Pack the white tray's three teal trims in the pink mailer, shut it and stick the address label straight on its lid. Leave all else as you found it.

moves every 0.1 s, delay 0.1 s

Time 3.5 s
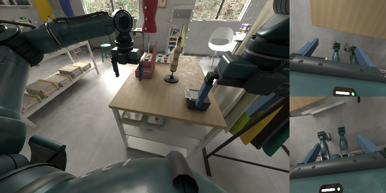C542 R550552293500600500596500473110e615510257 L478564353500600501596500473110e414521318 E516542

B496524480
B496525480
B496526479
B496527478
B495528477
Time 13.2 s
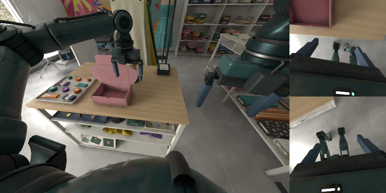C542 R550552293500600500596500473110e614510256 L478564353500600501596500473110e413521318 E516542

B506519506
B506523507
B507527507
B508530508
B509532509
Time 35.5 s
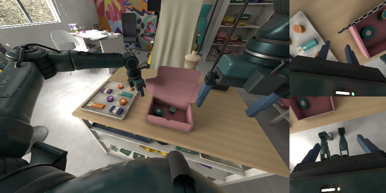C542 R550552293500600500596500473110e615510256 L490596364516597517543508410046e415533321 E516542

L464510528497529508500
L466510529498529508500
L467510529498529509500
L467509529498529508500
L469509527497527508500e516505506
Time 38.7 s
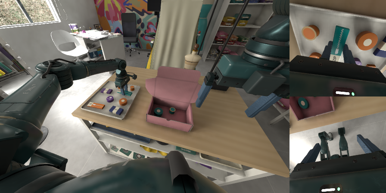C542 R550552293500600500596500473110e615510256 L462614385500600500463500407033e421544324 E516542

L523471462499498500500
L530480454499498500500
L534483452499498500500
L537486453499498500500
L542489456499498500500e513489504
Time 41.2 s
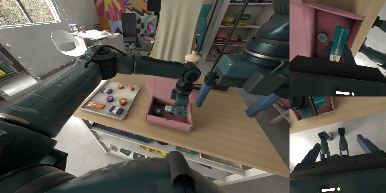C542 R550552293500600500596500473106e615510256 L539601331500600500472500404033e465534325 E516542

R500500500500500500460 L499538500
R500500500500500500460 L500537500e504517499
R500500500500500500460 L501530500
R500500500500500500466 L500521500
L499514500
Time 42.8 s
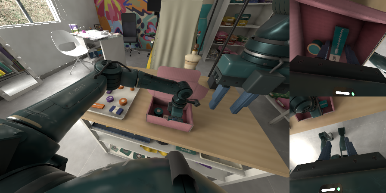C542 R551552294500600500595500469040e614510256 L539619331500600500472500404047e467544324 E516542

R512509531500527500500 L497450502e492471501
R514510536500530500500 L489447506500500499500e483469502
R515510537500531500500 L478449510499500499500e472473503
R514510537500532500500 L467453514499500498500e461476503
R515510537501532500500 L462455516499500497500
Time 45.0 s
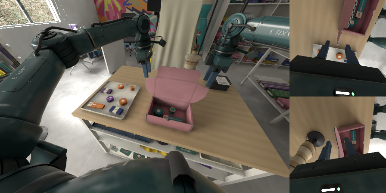C542 R572567346500600500472500404040e600516275 L502568368515599496472500404047e435525325 E516542

hold
hold
R504506502500500500480 L501506499500500500474
R508512503 L503513497e498503500
R507519502 L504519498e498505500
R503522500 L503520499
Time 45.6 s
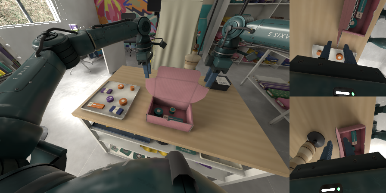C542 R574570346500600500472500404029e601517276 L503570367515599496472501404032e435526326 E516542

R501522500 L502520499
R500519500 L502516499
R500511500 L502509499
R500504500 L501503500
hold
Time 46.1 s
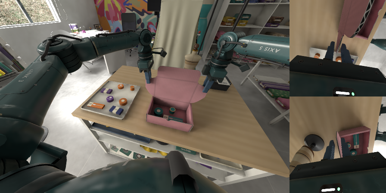C542 R574579346500600500472500404020e602521276 L504579367515599496472500404021e435530326 E516542

hold
R500500500500500500480 L500500500500500500480
hold
hold
hold
hold
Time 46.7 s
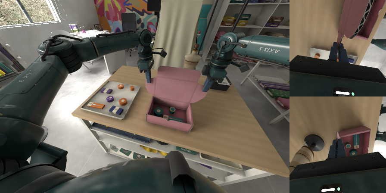C542 R574580346500600500472500404002e603521276 L505579367515599496472500404003e435530326 E516542

hold
R499500499500503500500 L500500499500497500500
R499500497500509500500 L499500498500491500500
R498500495500515500500 L499500496500485500500
R497500493499520500500 L499500493500480500500
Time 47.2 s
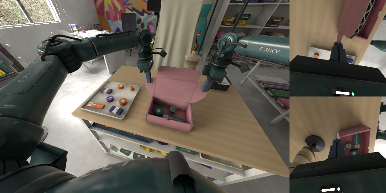C542 R574580346500600501466501406002e603521276 L504579366515599497477500403002e434530326 E516542

R496500493499522500500 L499500492499478500500e491493497
R496500493499523500500 L500500492499477500500
R495500494499524500500 L501500491500476500500
R495500494499524500500 L502500491500476500500
R494500494499524500500 L502500492500476500500
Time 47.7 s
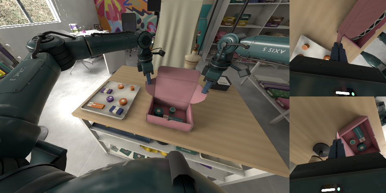C542 R572579343500600500433500426002e604519274 L504579362515599503517500401002e430527325 E516542

R493500495500524500500e499493498 L503500492500476500500
R493500495500524500500e498492499 L503500492500476500500
R492500496500524500500 L504500492500476500500
R492501496500524500500 L505501492501476499500
R492501496501524500500 L505501492501477499500
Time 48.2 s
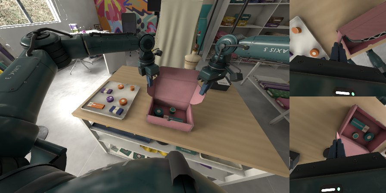C542 R569580340500600501408501461002e604517273 L506579358513599510557501418002e429525324 E516542

R492501496501524500500 L506501492502477499500
R491502496502524500500 L506502492502476498500e505490498
R491503495504523500500 L506503491504477497500e503491498
R491504494506522500500 L505504490506478497500
R490505492509521500500 L504506488508480495500
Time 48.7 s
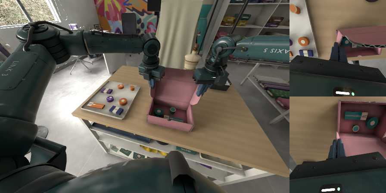C542 R564580338503600507400502503002e604513272 L508579354510598520586502449002e431521324 E516542

R490507489512519500500 L503508486511482494500
R492510486515515499500 L501511484514486493500
R494513485518509497500e505488486 L498515484518492493500
R495516483520504495500 L495518483520496493500
R496518483520502495500 L494520483520499494500
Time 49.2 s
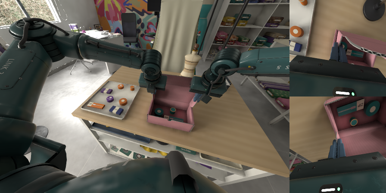C542 R560584333510594533405499532002e606508266 L510583347512588547597499475002e430519323 E516542

R497519484520500494500e504509503 L494522485520500495500
R498520487520500493500e507523510 L494524487520501495500
R499521489521500493500 L494525490520501495500
R499522492521500493500 L494526492520501495500e523529508
R499519494519500494500 L495524493517500496500e524528507
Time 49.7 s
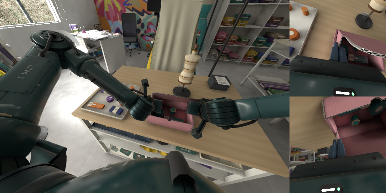C542 R558594325520572567405499530002e608515268 L508592340523558578596498474002e435527326 E516542

R500516496516500495500 L496521495514500497500e523527504
R501511498510500497500 L497516497509500498500
hold
hold
hold
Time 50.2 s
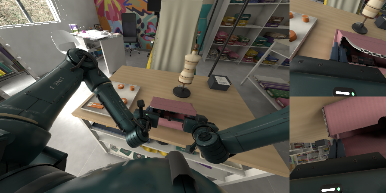C542 R557601322524550583404499528002e603527277 L507599337527535590596498472002e445537328 E516542

R501500501499501501520 L498505500497499501520
hold
hold
hold
L499500500500500500500
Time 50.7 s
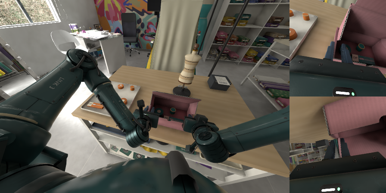C542 R557600322524551582404498529022e604526277 L507600337526537589596498473022e444538328 E516542

hold
R499497494 L498498494
R498492484499500499500 L495493485500501501500
R506493477493499495500 L489492481498506506500
R522501476484498489500e515484481 L482495488496512514500e475478498
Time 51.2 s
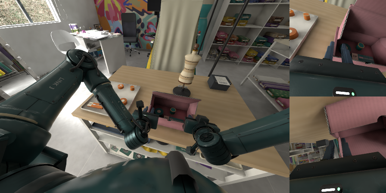C542 R557599319525552582404499529022e604526276 L506599334526538589596499472022e444538328 E516542

R535508481476497485500e527491470 L480499502495518520500e449476492
R542509489473497483500e531500466 L482501516494522521500e429481484
R545506501473497483500e527505468 L487499531495525517500e419488475
R547501512472496484500e520506475 L492495545497527512500e421496467
R545494523472495487500e511500484 L494488552500529505500e434498464
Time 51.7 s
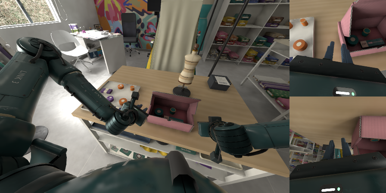C542 R577601313540574554409537517022e618524260 L496598341541556572575525439022e409528318 E516542

R541486534472493491500 L493480553504530500500
R530478543474489495500 L493473544507530495500
R516473550477484499500 L494470533509530492500
R498471551481479502500 L496470518511529491500
R481471551484475504500 L499471506512528490500
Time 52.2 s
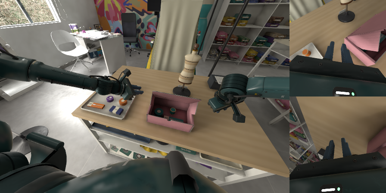C542 R593593331543587526414548484022e615519262 L493587362571549550539532414022e393526307 E516542

R467476547488472505500 L503473495512527488500
R455482543491470505500 L505476486512527487500
R447488536493469505500 L509478477511527487500
R441493529494468505500 L513480469510527486500
R438499521495469504500e466505524 L517483462509526485500
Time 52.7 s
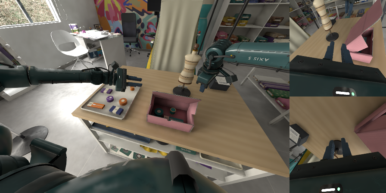C542 R571581356521595521435530430022e596520280 L495573357597523512499549413022e389537304 E516542

R436504515496470503500 L519487456507526484500
R443506510497474503500 L517490458504523486500
R458506506497480502500 L513494467502517490500
R476503503498488501500 L508497480501510494500
R490501501500495501500 L503499491
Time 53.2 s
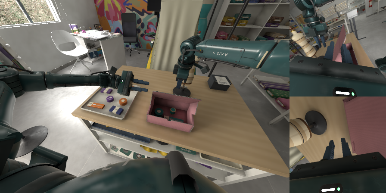C542 R545583362507598520469521407022e583523288 L503568339597502476480559422022e393543308 E516542

R498500500
L500500500500500500500
hold
R500503499500500500540 L502501498502500499500
R500509496500501500500 L506503494505501498500
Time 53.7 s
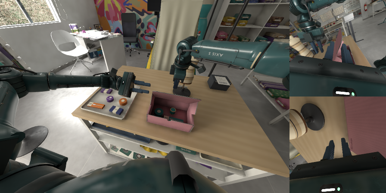C542 R542584362505598520473521406022e582523289 L504568337596500473478560423022e394543309 E516542

R500514493 L511504491506502498500e506501505
R499517491500501500500 L517502491504501499500e510499508
R499516492 L520501493
R499513494 L519501494
R499508496 L513500496
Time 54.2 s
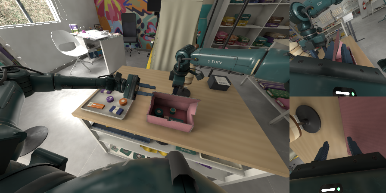C542 R542591359506598521472521406061e584526288 L510569333596499471479566428022e397544312 E516542

R499504498
L501500500
hold
hold
L500500500500500500478
hold
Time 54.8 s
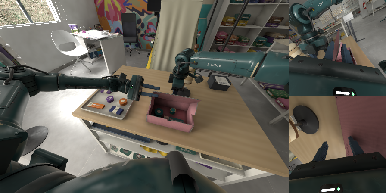C542 R541593358506598520472521406062e585526288 L514569332596499471479566428022e399545313 E516542

hold
hold
hold
hold
R500501499 L500501499503500500500
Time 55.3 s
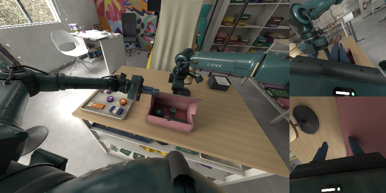C542 R541593358506598520472521406062e585526288 L514569332596499471479566428003e399545313 E516542

R499502498 L499502498509500498500
L499504496515500496500
R500501499 L499506495520500494500
L499508495524500493500
L499508495526500492500
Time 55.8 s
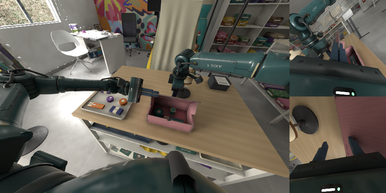C542 R541593357506598521472521406062e585526288 L513571330596500471484582445003e398547312 E516542

L499508496526499492500
L499509497526499492500
L500509499526500492500
L500509500526500492500e499509498
L500509500526499491500e501509499
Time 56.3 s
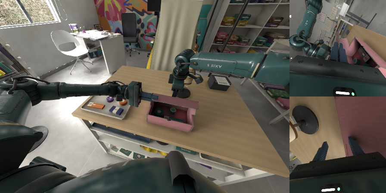C542 R541593357506598521472521406062e585526288 L513576328596500471496599488003e397553311 E516542

L500509501526499491500
L501509502526499492500
L501509502525499492500
L502508503525499491500
L502508504525500491500
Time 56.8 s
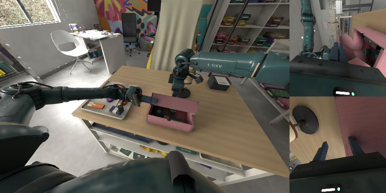C542 R541593357506598521472521406062e585526288 L513581329596501471509594533003e398558310 E516542

L502507505526500491500
L502507505525499491500
L502506505523499492500
L502504505519500493500
L502502503513500495500e503504501
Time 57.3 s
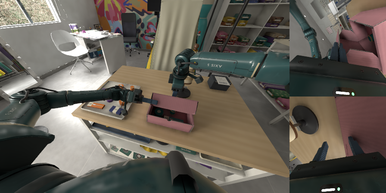C542 R541593357506598521472521406062e585526288 L514585331596501471520569569003e399564309 E516542

hold
L501498501500499498500
L500496499492499500500
L500493497485499503500
L499492495479499505500
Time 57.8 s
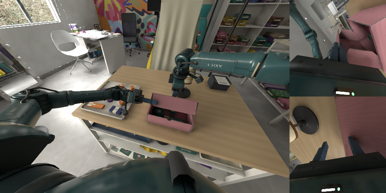C542 R541593357506598520473521406062e585526288 L514585331596501471520570569003e400564310 E516542

L499491494475500506500
L499491495473500507500
L499491496473500507500e498488502
L499490497474500507500
L499491498476500507500
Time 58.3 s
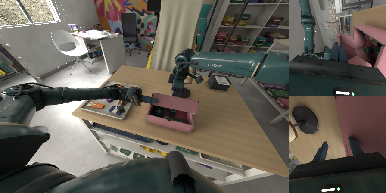C542 R541593357506598520473521406062e585526288 L513580329596500472509595530003e398559310 E516542

L499493499481500505500
L500495499487500503500
L500498500
hold
hold
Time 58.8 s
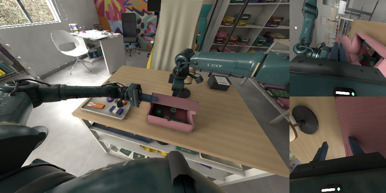C542 R541593357506598520472521406062e585526288 L513578328596500472502600506003e397555310 E516542

L500500500500500500518
hold
hold
hold
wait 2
R500498502 L494500502
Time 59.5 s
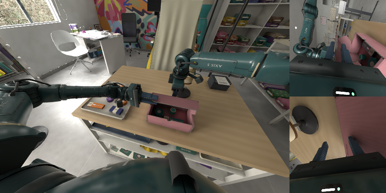C542 R541593357506598520472521406062e585526288 L513578328596500472502600506021e397555310 E516542

R501493503 L483500506
R500485503 L474499515500500502500
R498478500499500500500 L472497528501501505500
R494474492498500500500 L481500542503502509500
R489473483498500500500 L494506554504502514500e525483522
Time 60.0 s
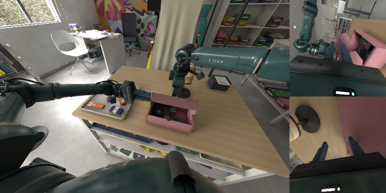C542 R541587358506598520472521406062e584524288 L504577335596503471498600506021e394553308 E516542

R485472476497500501500 L509516556504502517500
R483473473496500501500 L521527552504501517500
R482478472496500501500 L527537545504501515500
R481484470496500501500 L529538542504501514500
R481489470496500501500 L530540535504501515500
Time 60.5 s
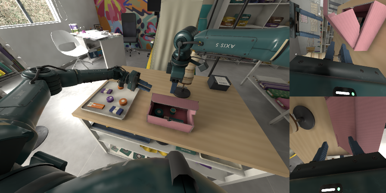C542 R533574346504599515472515405062e585516285 L508587362590530470473595513021e415549321 E516542

R481493471496500501500 L534545520504501516500
R483497475497500501500e497492497 L533546504504501516500
R488499481498500501500 L526537495504500513500
R493499488498500500500 L517524494503500508500
R497500495 L508511496501500504500
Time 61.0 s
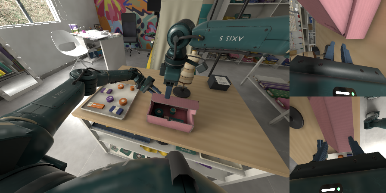C542 R524570332503600510472510405062e584511283 L524608370579554470449584519021e442554327 E516542

R499500499
hold
hold
R499507501 L500502495e495496500
R498513501 L499503490e491493501
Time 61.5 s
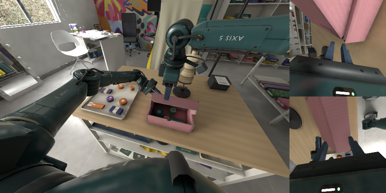C542 R523570331503600508472509404062e584511284 L526611369577557471446582520021e444554327 E516542

R499517501 L498503488e487494500
R500517500 L497502489
R500517499 L498501490
R500516499 L498500493
R500517500 L499500496
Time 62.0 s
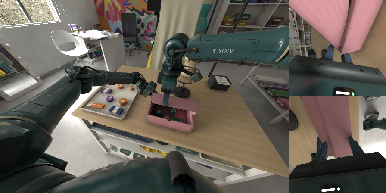C542 R523579331503600508472509404062e584514285 L525612364577557471447582520020e438551327 E516542

R501517502
R501517504502500500500
R501517505503500500500
R501517505
R502517507
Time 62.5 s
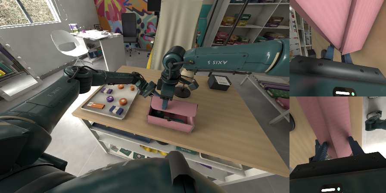C542 R523587332503599510472511405063e584518286 L525612363577557471447582520021e437551327 E516542

R503516508500500500500
R503516509498500500500
R502516507499501500500
R501517504502500500500
R500516499506500499500
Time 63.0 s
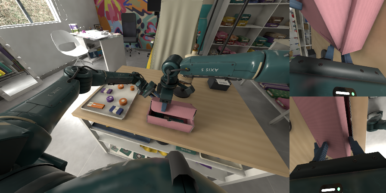C542 R524595335503600509472509405063e583523288 L525612363577557471447582520021e437551327 E516542

R500517496509500498500
R499517494508501498500
R499515494505501498500
R500510496
R500506497499500500500
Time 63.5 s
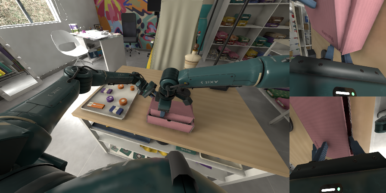C542 R523601333507597522472523407064e583523288 L525612363577557471447582520021e437551327 E516542

hold
hold
hold
R501502499498500501520
hold
hold
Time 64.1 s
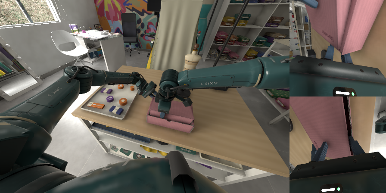C542 R523601333506597522473523407065e583523288 L525612363577557471447582520021e437551327 E516542

hold
hold
hold
R499500500499500500500
R499502499494500501500
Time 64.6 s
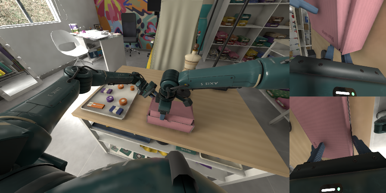C542 R523602333506598521472522406084e584524288 L525612363577557471447582520021e437551327 E516542

R499504498490500503500
R499506498488500504500
R499510498488500504500
R500512498491500503500
R500512499494500501500
